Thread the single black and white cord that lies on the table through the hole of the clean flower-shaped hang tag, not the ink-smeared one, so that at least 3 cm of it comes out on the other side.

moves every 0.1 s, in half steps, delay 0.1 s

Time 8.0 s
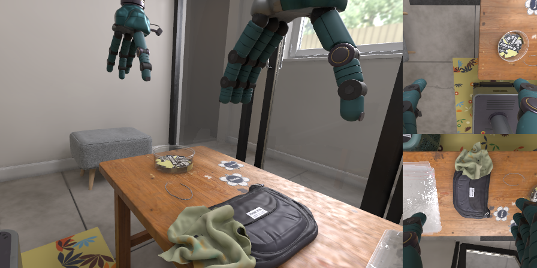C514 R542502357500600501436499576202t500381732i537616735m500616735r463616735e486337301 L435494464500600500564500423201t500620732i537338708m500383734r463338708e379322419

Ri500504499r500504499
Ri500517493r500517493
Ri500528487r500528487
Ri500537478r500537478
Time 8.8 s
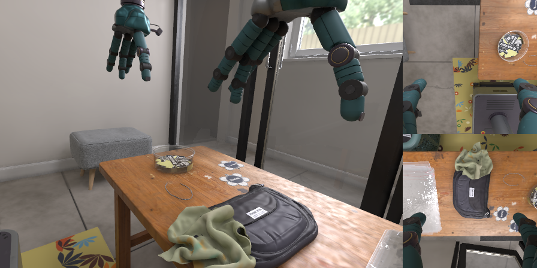C514 R542502357500600501436499576202t500381732i537660710m500616735r463660710e486337301 L435494464500600500564500423201t500619732i537336707m500383734r463336707e379322419

Rt500501500 Lm500501500
R498502502500502500500t500506500m500494500 L502504498500504500500t500494500m500506500
R498502504500508498500t500512500m500489500 L504506492500510500500t500488500m500512500
R496502510498516498500t500511500m500489500 L507512484500522500500m500512500
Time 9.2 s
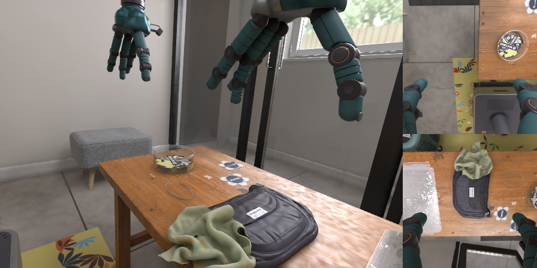C514 R542502357500600501437499577200t500384732i537664707m500613735r463664707e486337301 L435494463500600500562500421200t500616732i537336707m500387735r463336707e379322419

R493504516496524498500t500510499m500489499 L513516477500534500500t500490500m500511500
R491506522494530496500t500507500m500489500 L519522469500546500500t500493500m500511500
R489506526494536496500t500506500m500489500 L524526463500554500500t500494500m500511500
R489504528494538496500t500506500m500488500 L526528461500556500500t500494500m500511500
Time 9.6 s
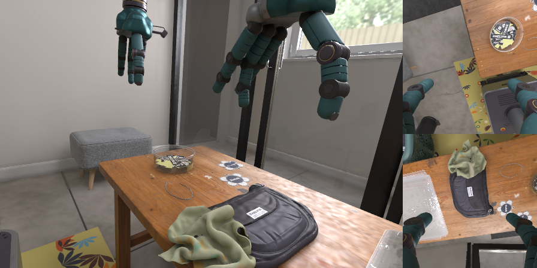C514 R541503361501600498454503589173t500396732i537664707m500598735r463664707e484337307 L439498458500600499536500407173t500604733i537336707m500403735r463336707e380324420

R491506528492538496500t500507500m500489500 L526528459500556500500t500493499m500511500
R491508528492538496500t500508500m500489500 L526528459500558498500t500492499m500511500
R491506528492538496500t500508500m500488500 L524526461500558498500t500492499m500511500
R491506528492538498500t500508500m500488500 L524528459500556500500t500492500m500512500e512526509
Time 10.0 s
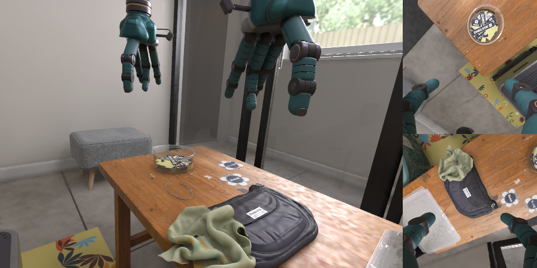C514 R539504367501600493481507598154t500403732i537664707m500586735r463664707e479340319 L444504450500600500496500400154t500597732i537336707m500414735r463336707e383328420

R489506528494538498500t500508499m500488500 L526528459500556500500t500491500m500512500e512528509
R491508526494538498500t500509499m500488500 L524528459500556500500t500491500m500512500e514528507
R489506526492538500500t500509500m500488500 L524528459500556500500t500490500m500512500
R491506528492538502500t500510500m500488500 L526528459500556500500t500490500m500512500
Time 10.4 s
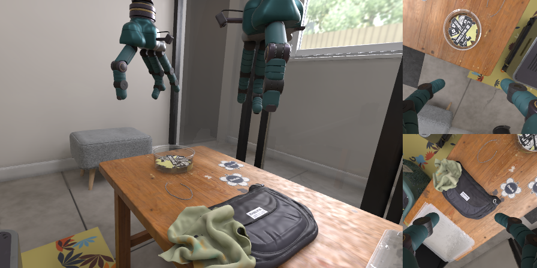C514 R537506373498599486516514598127t500414732i537664707m500570735r463664707e475346329 L450510440500600500447500415128t500586732i537336707m500430735r463336707e386334422

R493508528494538502500t500510500m500488500 L526528459500558500500t500490500m500512500
R493510526494538502500t500511500m500488500 L524528461500558500500t500490500m500512500
R491508526494538502500t500510500m500488500 L524528459500556498500t500490500m500512500
R491508526496538502500t500510500m500488492 L524528461500556498500t500490500m500512493
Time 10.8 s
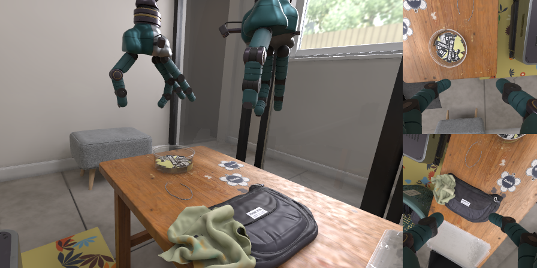C514 R535507380491598482545520587102t500425732i537664707m500555735r463664706e474356336 L456517431499600500414499448103t500575732i537336707m500444735r463336707e390340422

R493508524496538502500t500511500m500488485 L526528459500556500500t500489500m500512486
R493508524496538504500t500512500m500488479 L526528459500556500500t500488500m500511480e516536505
R493508526496538504500t500512500m500489483 L526528459500556498500t500488500m500511483e514538507
R491508524496540506500t500512500m500490490 L524528461500556498500t500488500m500511489
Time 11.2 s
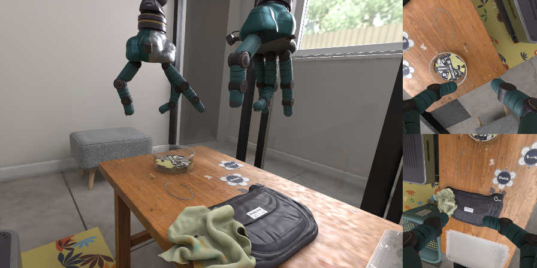C514 R534508386483597482569525568073t500437732i537664707m500538717r463664706e474366339 L462523422499600500400499492074t500563732i537336707m500461718r463336707e394347423

R491508524498540506500t500512496m500490497 L524528459500558500500t500488496m500510496
R493510524500538506500t500512489m500490499 L526528459500558500500t500488489m500509498
R493510524500538506500t500512484m500489500 L526528459500556498500t500488484m500511500
R491508524498540506500t500512480m500495500 L524530461500556498500t500488480m500505500
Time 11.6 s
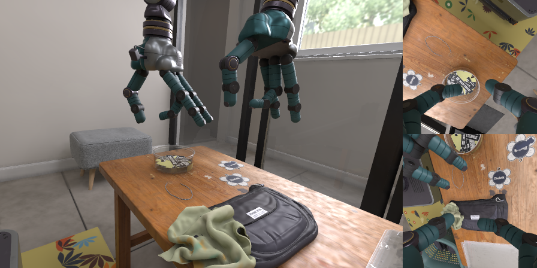C514 R532509392474596486585530544046t500452726i537664707m500526711r463664706e476378340 L468529414499600500407499537047t500548726i537336707m500473711r463336707e399355423

R491508524500540506500t500511485m500495500 L526528461500556498500t500489485m500505500
R493508522502540508500t500509491 L526528459500556498500t500491491m500503500
R491508522502540508500t500506497m500498500 L524528459502558498500t500494497e518540495
R491508522502540508500t500505500 L524528461502558498500t500495500e518538493
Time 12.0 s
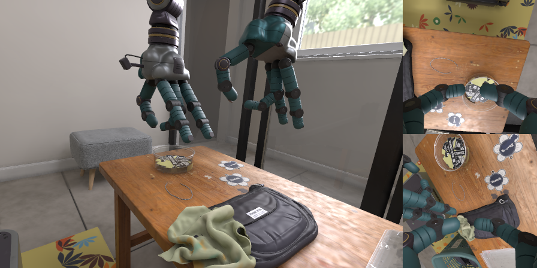C514 R530511398466594494593534514026t500466707i537664707m500520711r463664706e478388338 L474535405499600500433499574027t500534707i537336707m500479711r463336707e403363422

R491508524502540508500t500505501 L524528461500556498500t500496501
R491508522502540506500t500506501 L526528459500556496500t500494501
R491508522504540506500t500506500 L526528459500558496500t500494501
R489506524504540506500t500506500 L524528459500558498500t500494500
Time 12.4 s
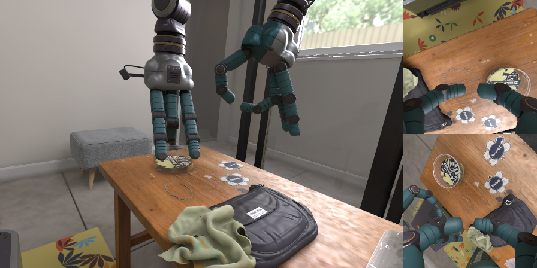C514 R528512404461592505591539485020t500472708i537664707m500520711r463664706e480392336 L480541396499600500473500596021t500529708i537336707m500480711r463336707e408372420

R491506522504540506500t500501500 L526530461500556498500t500495500
R491506522506540506500t500501499i500498502m500496498r500498502 L528528461500556498500t500499499i500502502m500503498r500501501
R491504522506540506500t500502500i500501500m500499500r500501500 L526528461500558498500t500498500i500499500m500500499r500501500e515540485
R489506522506540504500t500502499i500499501m500497499r500499501 L522526461500552496500m500499500r500500499e513538487
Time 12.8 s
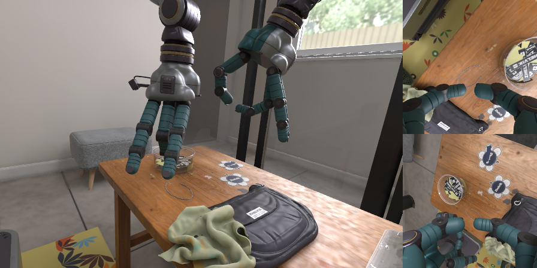C514 R526514410460589519580545459016t500475707i537664707m500519710r463664707e482386333 L486547387498600500519500598015t500524708i537337707m500481710r463336707e413381416

R489506524506540504500t500504499i500494505m500495498r500494505 L519524467500544496500m500499501e511530487
R487504523506540504500t500501500i500500499m500502500r500500499 L515516477500534496500r500494494e510522490
R489504522506540504500t500501501i500505496m500503501r500505496 L509510486500522498500r500493494e504512494
R489504520506536502500i500506494r500506494e498460496 L504506492500510498500r500493494e502508498
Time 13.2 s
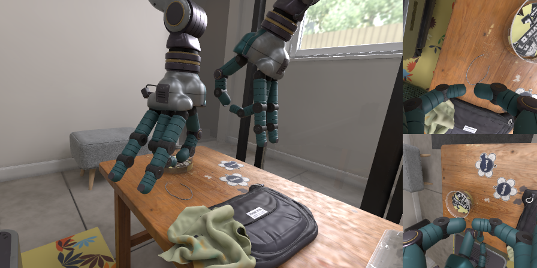C514 R524515416464587534561550438011t500477707i537657713m500517709r463657713e483377330 L490552381499600500550501587015t500523708i537337708m500480711r463342712e416388412

R489504518506532500500i500506494r500506494 Lr500494494
R489504514504526500500i500506495r500506495 L498502500500500498500r500498498
R494502510502516500500i500506494r500506494 Lr500499499
R496500504502508500500 Lr500496496
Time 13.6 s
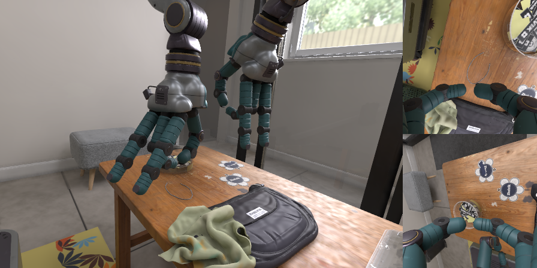C514 R523516420472585545545553428014t500477708i537659711m500520710r463659711e483369329 L490552380500600500553500585015t500523708i537337708m500480711r463339710e416389412

R498500500i500505495r500505495
Ri500504496r500504496 L498500498
Ri500504497r500504497
Ri500504496r500504496
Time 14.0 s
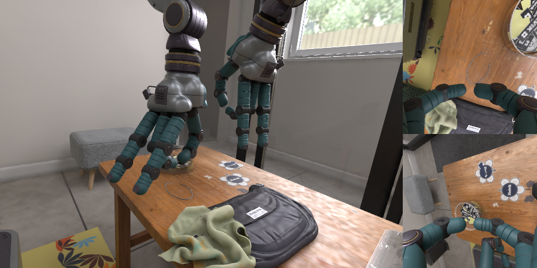C514 R523516420473585546543553427014t500477708i537659712m500520710r463659712e483367328 L490552380500600500552500585015t500523708i537337708m500480711r463339710e416389412

Ri500506494r500506494
Ri500504496r500504496
R496500500
hold
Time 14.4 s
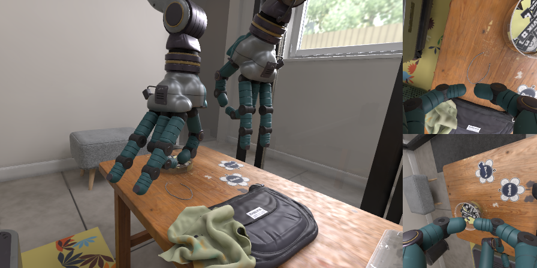C514 R523516420473585546544553427014t500477708i537664707m500520710r463664707e483368328 L490552380500600500552500585015t500523708i537337708m500480711r463339710e416388412

hold
hold
R498506498e500512502 L500506500e500510500
R498520498e500526502 L500520500e500524500
R498536500e500542502 L498536500e500538500
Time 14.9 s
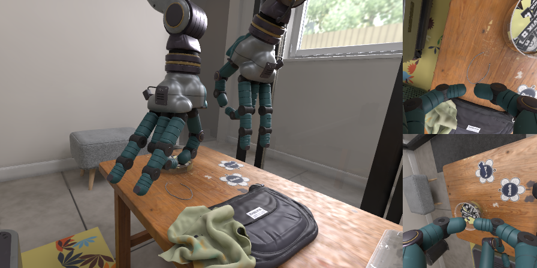C514 R523517420473585546544553427014t500477708i537664706m500520710r463664706e483368328 L491553380500600500552500585015t500523708i537337708m500480711r463339710e416389412

R498542500e500546500 L498542500e500542502
R500534500e500540500 L498534500e498536502
R500516500 L498518500e500522502
hold
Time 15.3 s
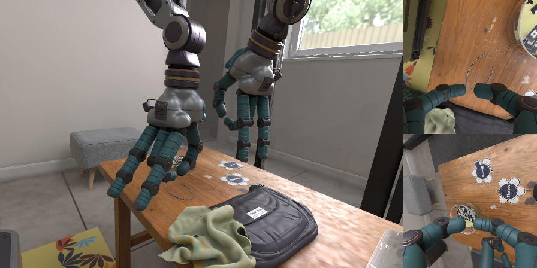C514 R523525420473585546543553427014t500477708i537664706m500520710r463664706e483376328 L490561380500600500552500585015t500523708i537337708m500480711r463339710e416397412

hold
hold
R498504498
R498502498
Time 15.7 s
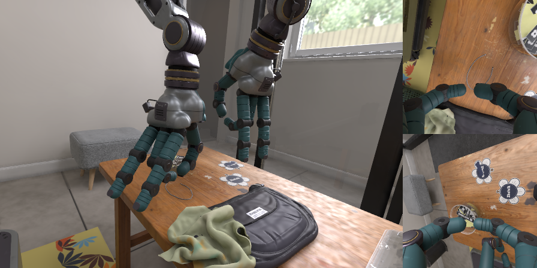C514 R523525421473585546544553427014t500477708i537664706m500520710r463664706e483376328 L490561380500600500552500585015t500523708i537337708m500480711r463339710e416398412

L500506498
L500512496
L500524492
L501536488500502498500
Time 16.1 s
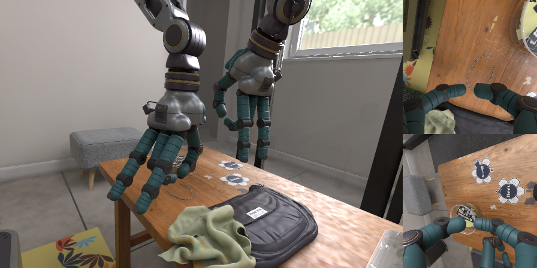C514 R523525420473585546543553427014t500477708i537664706m500520710r463664706e483376328 L490562380500600500552500585015t500523708i537337708m500480711r463339710e416399412

L501540488
L502540490502502498500
L502534492502502498500
L500528494
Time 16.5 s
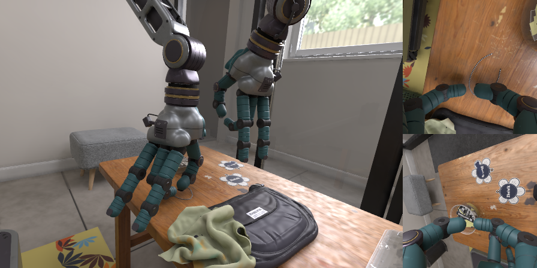C514 R523525420473585546544553427014t500477708i537664706m500520710r463664706e483376328 L491571378500600500553500585015t500523708i537337708m500480711r463339710e418405409

L498518500
L498510500
L498508500
hold
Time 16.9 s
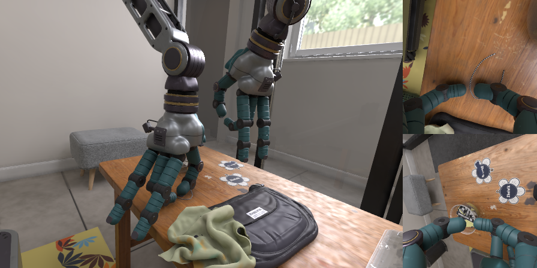C514 R523525420473585546544553427014t500477708i537664706m500520710r463664706e483376328 L491574377500600500554499584014t500523708i537337708m500480710r463339710e419408407

Lm500499501
hold
Lr500497497
Lt500496501m500504501
hold
Lt500496501
Lt500496500m500504500
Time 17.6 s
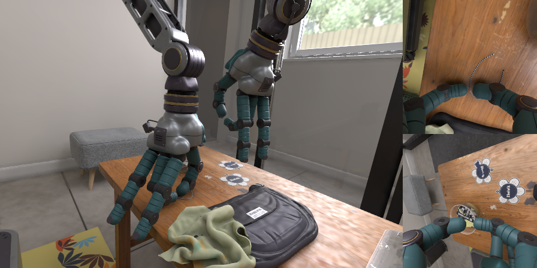C514 R523525420473585546543553427014t500477708i537664706m500520710r463664706e483376328 L491574378501600500554499584008t500520708i537337708m500483710r463341711e419408407

Lt500496500m500504500
hold
Lt500497501m500504501
Lt500497501m500504501
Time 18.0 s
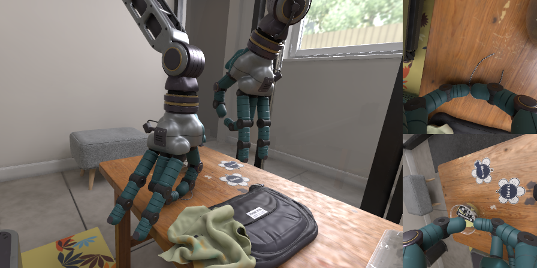C514 R523525420473585546543553427014t500477708i537664706m500520710r463664706e483376328 L491574378501600501554499584000t500516707i537337708m500487709r463341711e419408407

Lt500497501
Lt500501500m500500501
Lt500496497i500501501m500507496r500498498
Lt500492495i500506505m500514492r500503502
Lt500488493i500511509m500519489r500508506
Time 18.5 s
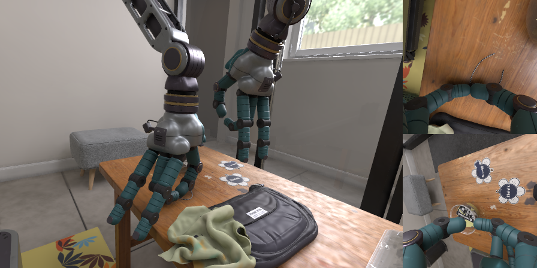C514 R523525420473585546544553427014t500477708i537664706m500520710r463664706e483376328 L491574378501600501554499584000t500515708i537337708m500489710r463341711e419408407

Li500512509m500517490r500509507
Li500510508r500506505
Li500510507r500503502
Li500511507r500502501
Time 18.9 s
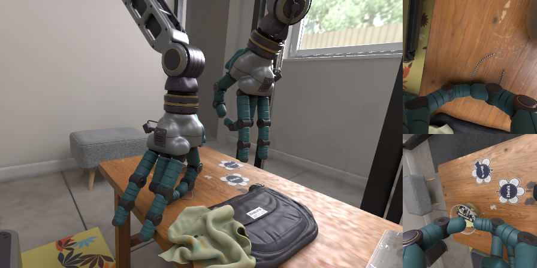C514 R523525420473585546543553427014t500477708i537664706m500520710r463664706e483376328 L491575378501600501554499584000t500514706i537350718m500491709r463355722e419408407

Li500507505
Li500508505r500504502
Li500507504r500506503
Li500501501r500506504
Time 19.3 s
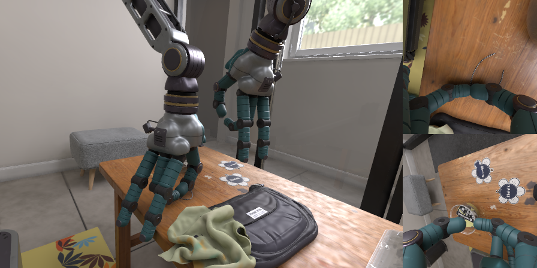C514 R523525420473585546543553427014t500477708i537664706m500520710r463664706e483376328 L491574378501600501554499584000t500514706i537359725m500491709r463358724e419408407

Li500502501r500507504
Lr500507504
Li500498498r500504502
Lr500505502
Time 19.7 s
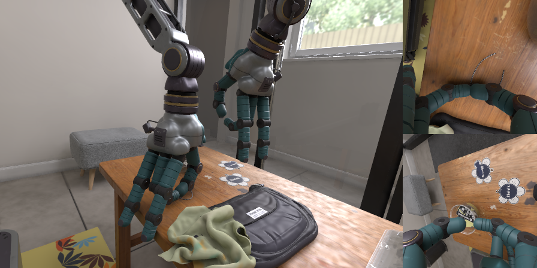C514 R523525420473585546543553427014t500477708i537664706m500520710r463664706e483376328 L491574377500600500554500584000t500514706i537368730m500491709r463362726e419408407

Lr500505503
Lr500507503
Lr500508504
Lr500507503
L498506500r500509504
